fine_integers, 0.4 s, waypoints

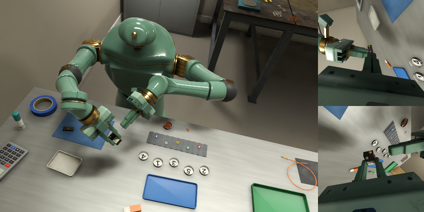R 722 14 144, -2 60 -80, -78 50 39, 24. L 658 36 154, 77 -50 -39, -1 60 -80, 2. Camera 1233 167 908, -68 -2 -73, -14 99 10
72194,1405,14440,-11950,24890,8338,2374,65785,3620,15379,-4970,20695,-10265,217

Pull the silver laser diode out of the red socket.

72075,1426,13522,-12999,24309,8069,1424,65917,4496,14946,-6921,21262,-10838,0
